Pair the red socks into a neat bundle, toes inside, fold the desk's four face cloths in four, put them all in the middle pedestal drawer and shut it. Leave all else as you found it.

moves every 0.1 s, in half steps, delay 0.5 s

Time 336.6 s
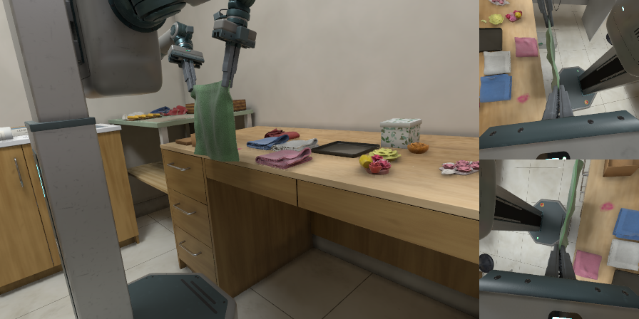C513 R488498476474596496575523562003e564418419 L455497520514584447421478443003e382452610

R559506548510500488500e500502503 L555504543510496488500
R554508544509500489500e502504501 L551506542509496489500
R551510542508500491500 L550510541
R551518539 L548518539504498495500
R549526538 L550528541
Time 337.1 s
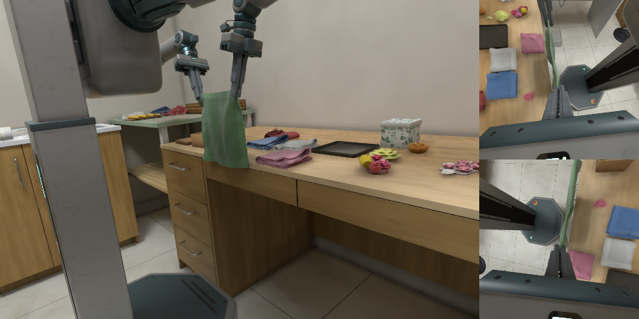C513 R497503483479598501576516563003e564420418 L463503526520585452421485441003e384454610

R549538538500500500500 L550538541500500500500
R548546539499500502500 L548546539499500502500e527522496
R546552538497500503500 L546550538e527522496
R545552537 L545552537499500502500e527522496
R543548533499500502500 L543548533499500502500
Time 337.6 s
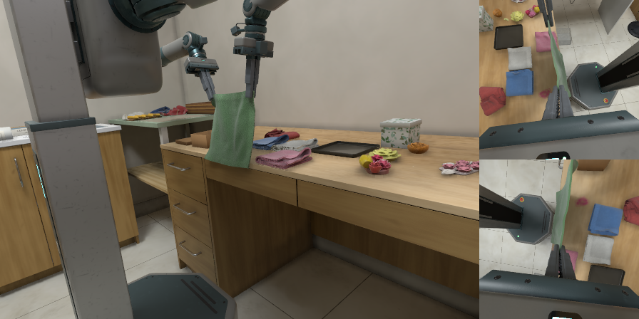C513 R509506492485599506577508563003e565422419 L474505535526586456421492439003e386456610

R542542531499500502500 L540542530497500503500
R538536529499500502500 L537538530
R536534529499500502500 L536534529499502502500
R536534529499500502500e498524524 L536534529499502502500
R536534529497500503500e498526524 L537532528497502503500
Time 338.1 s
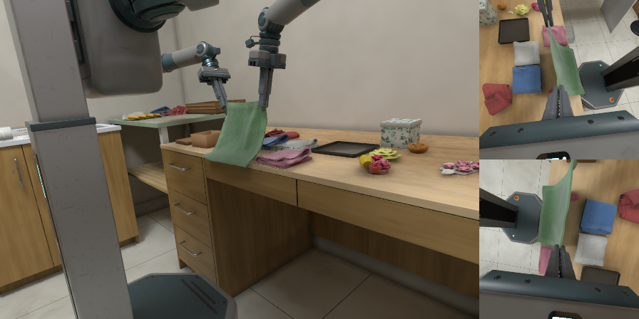C513 R519516501483599504577511563003e566430424 L485516543524586455421490439003e392461609

R539534532e496524530 L539534532
R542532531497500503500 L540534533499500504500
R542534534497500503500 L542534534499500504500
R542532531497500503500 L540530533497500503500
R529522524 L531520523
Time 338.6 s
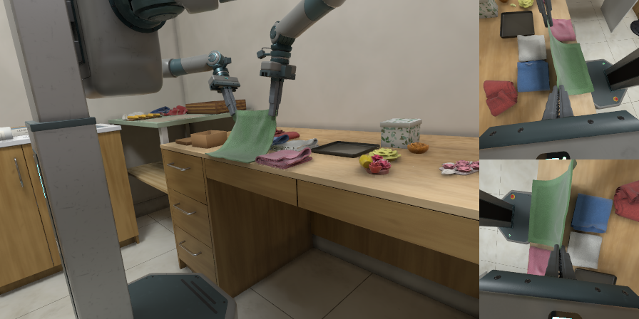C513 R527524507481598502577513563003e566436428 L493524550522585453421487440003e398465608

L515510510499500502500
hold
R500496497502500501500 L498498499
R500498497
hold
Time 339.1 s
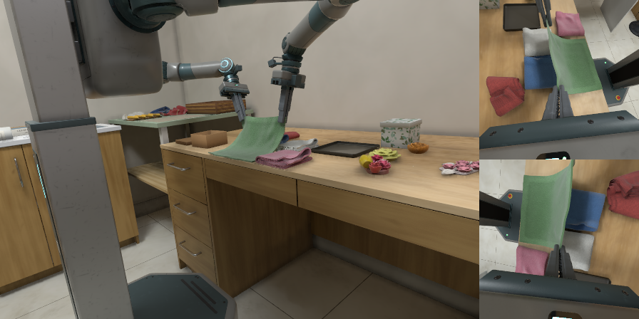C513 R536532514478598500576517563003e565442434 L502531557519585451421484441003e406469606

hold
hold
R495496496500500497500 L495498496501500498500
R481494482499498489500 L478496482506496492500
R467494465499498479500 L458494466510494488500
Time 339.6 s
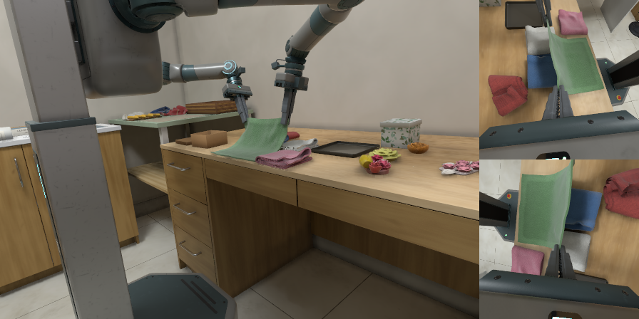C513 R538532515478598500576517563003e565442434 L503532558519585451421483441003e406469605

R451494452503498474500e500462490 L441494455514492483500e430488513
R446496446507498472500 L435494450516494480500e427490510
R445500444512498473500 L435500447518496478500
R445510444515498476500 L438510447518498478500
R446518443517498476500 L439518448518498478500
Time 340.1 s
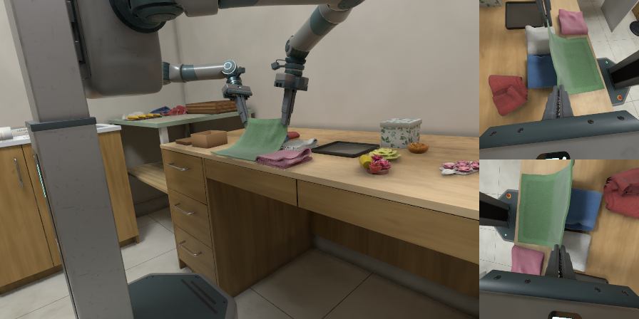C513 R536532514481598500576515563003e565440434 L502532557521586453421486440003e402469606

R446526446519498477500 L441526449519500477500
R446536446522500476500 L441534452520500475500
R448542450522500476500 L443542453520500475500
R453548454522500476500 L447548457520500475500
R458548460519498477500 L454548462519498477500
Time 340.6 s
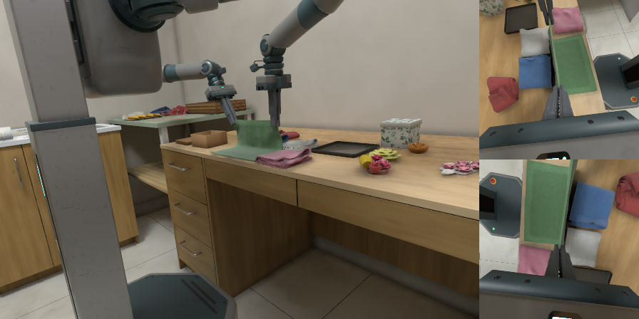C513 R525533503501600506577495564003e565435430 L489533547536587465423506436003e387469608

R465544467515500481500 L461544468515500481500
R472538472513500485500 L469540475513500485500
R478534477510500488500 L474536481512500489500
R482532480509500489500 L479532485510498490500
R487528484506500492500 L483528489508498494500
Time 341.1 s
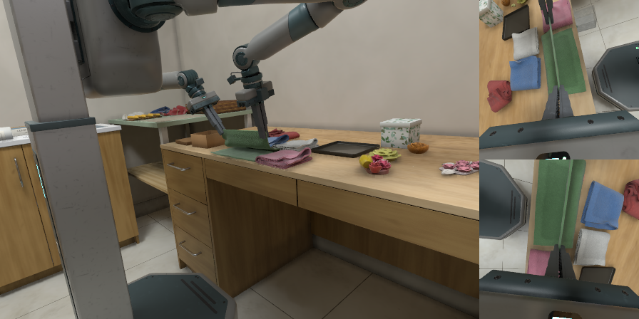C513 R515541493518596521573472562003e565448431 L477541537551583477426528439003e375479604

R492524488504500493500 L486524491505500497500
L493518496504500498500
hold
R501502496
hold
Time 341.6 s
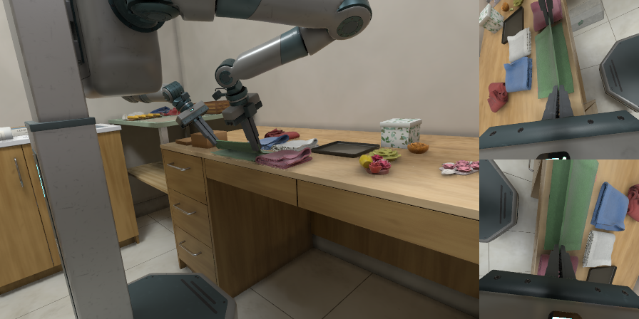C513 R509549488527592530570460559003e563462434 L471549532559579484430540441003e369488600

R503500497
hold
R504500501500502500510 L502500501502500501510
R506498505499502502500e502484504 L507500504500502503500
R506496508497504503518e503480505 L510498503499504504512
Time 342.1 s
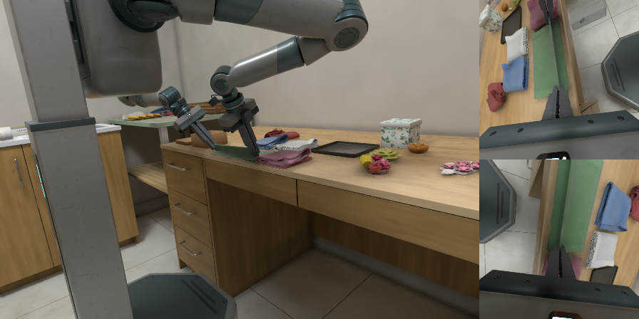C513 R507552487529591531569458559003e562465435 L470552531561578485431542441003e368490599

R505494507493504505500e505478504 L510496503498504506500
R502492501491502508500e507470498 L503490503496502507500
R498482496489502514500e507462488 L494484501493502512500
R493470489486500517500e512446482 L486476501489500514500
R488460483482500522500 L476468501485500519500
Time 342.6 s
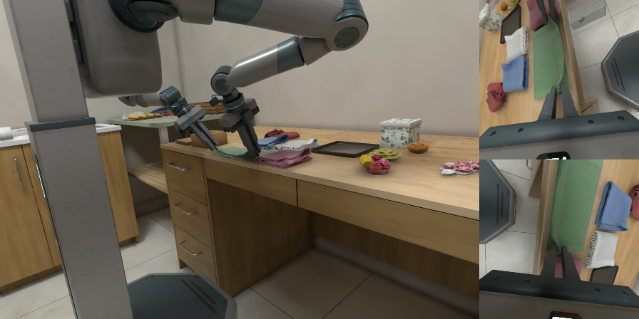C513 R508551488528591530570459558026e563463436 L471552531560579484430542442026e369489599

R488452480481500523500 L471460504482500522500
R488452483481500523500 L470456509482500522500
R490456490484502520500 L470454514484500520500
R494462498486506517500 L469454522486500520500
R494466508487514515500 L469452529489500520500
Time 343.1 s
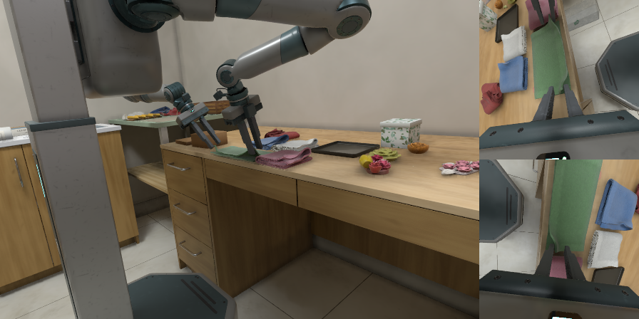C513 R508547487520596522574471560026e564455434 L469548532552582479426532441026e371483602

R493468515489522514500 L467450535492500519500
R489472522488528511500 L466448539494500521500
R488476527488534508500 L463450542498500522500e481444510
R486480530489536507500e489484542 L463454542500500518500e482450506
R486486530492538504500 L463460539503500515500
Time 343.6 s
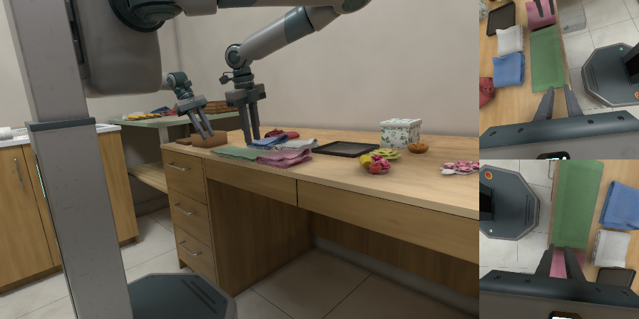C513 R506539486506599510579489560026e565443431 L463539536540587470423514438026e368471606

R486490530493536502500 L465466536504500511500
R486494530496534499500 L469472534505500509500
R485496531496534499503 L472478531505500507503
R485498531497534497500 L473480533506500505500
R483498533497534497500 L475482531506500505500
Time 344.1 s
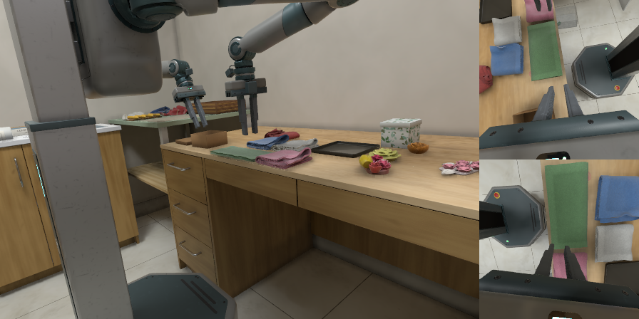C513 R504534491501600501592499540026e564440438 L456529545528591468422502438026e363460607

R481500533497534497500 L475482531506500505500
R479500535498534499504 L476482529506500505500
R479500535498534499500 L477484531506500505500
R480500538498534499500 L477484531506500505504
R478502539500536497500 L477484531506500505500
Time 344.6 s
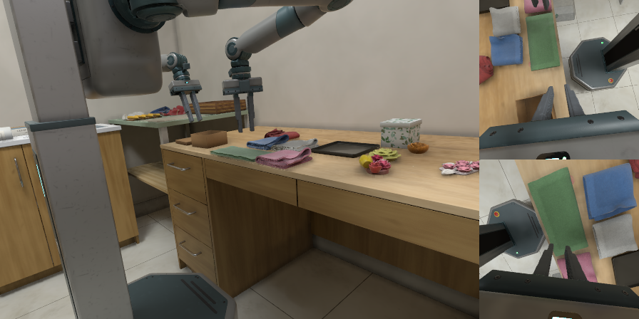C513 R501533499501600497599499516029e561440447 L449525553523593472422500437029e356455606

R477502541498536496504 L480484530506500505500
R474502541498536496500 L480486530
R473502543498536496500 L482488529505500504500
R472504544500538497500e468508552 L483488527505500504500
R473504545501538496504e469508550 L483488527506500505504
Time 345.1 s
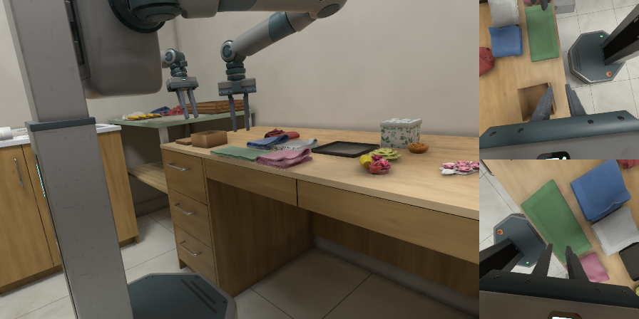C513 R497534507502600495600498490033e557442457 L445522560520595475422500438033e352453605

R472506547501538496500e468506552 L484488526506500505500
R471506548501540496500 L484490526
R469508550499540494500 L487492525505500504500
R467508550501540493504 L487492525505500504500
R467510550501540493500 L490494525505500504500
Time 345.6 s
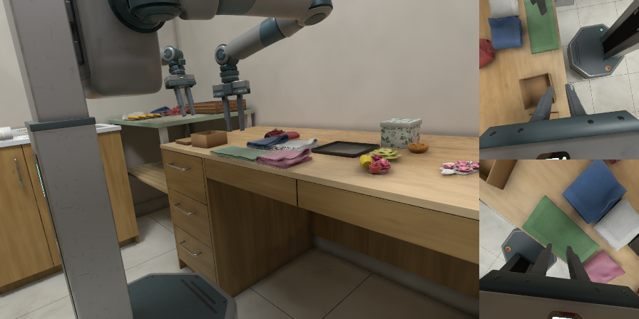C513 R491535516503600493593495464041e551444468 L441519566517596479422500438036e348450604

R465512552502542491500 L490494525505500504503
R466514555502542491500 L491496524505500504500
R470510546501534493500 L492496516
R482506529501522496500 L495498509
hold
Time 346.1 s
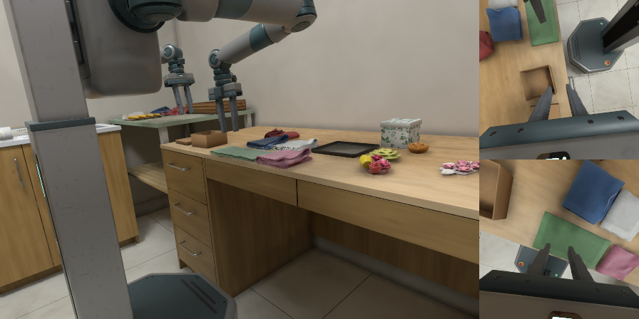C513 R485537527505599491578491439045e542446479 L438518572514597482422500438037e346449603

hold
R500498497
hold
hold
hold
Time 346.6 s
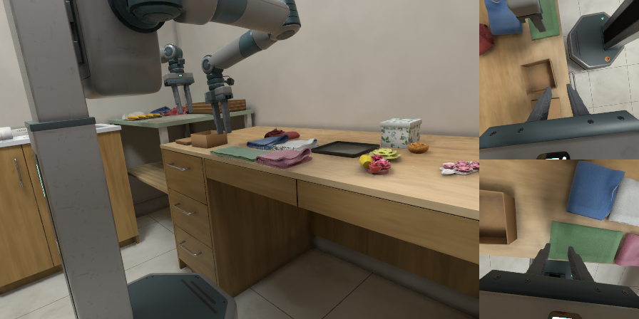C513 R480539536507599490562487423045e535448487 L437518576513598484422500438040e345449603

hold
hold
R503498497 L501496496
hold
hold
L503498497
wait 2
L500498497
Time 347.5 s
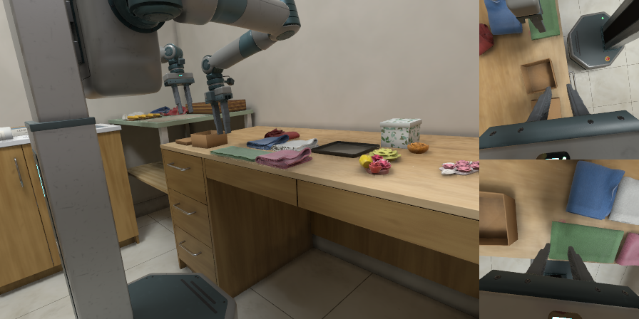C513 R480539536507599490562488423045e535448487 L437517576513598484422500438040e345449603

R498510499
R494530501
R493548502
R492558504e480538515
R493560505e483534512
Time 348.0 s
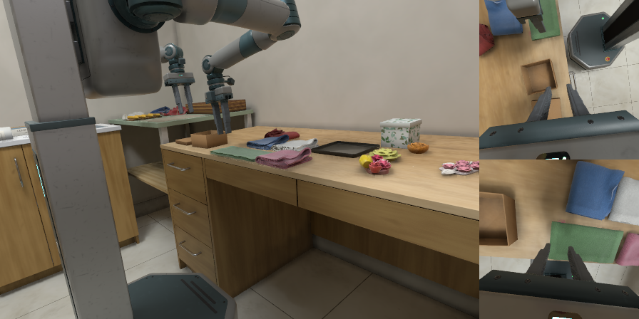C513 R480539536507599490562488423045e535448487 L437517576513598484422500438040e345449603

R491562505501500498500e477538515
R495550503
R494530501
hold
R498502499
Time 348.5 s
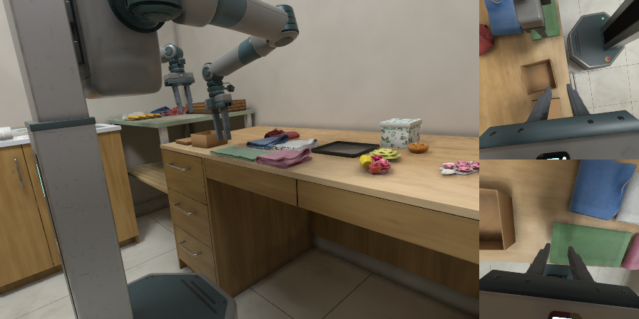C513 R479548537507599490562488423045e532454489 L437517576513598484422500438040e345449603

hold
hold
hold
R500500497
R500502497
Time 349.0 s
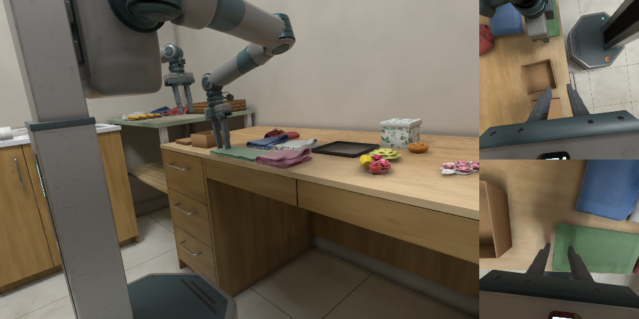C513 R478555538508599490562487423045e531458490 L437517576513598484422500438040e345449603

R500504497
R500506497
hold
R501504496
R504504493
R505502491498500499495
R507502488
R509502486495500496494
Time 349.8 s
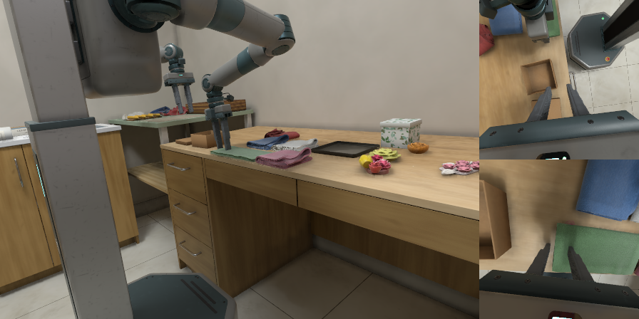C513 R478556538508599490562487423045e530459490 L437517576513598484422500438040e345449603

R509502486
R509502486495500496500
R510502488495498496494
R510500488494500495500
R509500489494500495494
R509502486494500495500
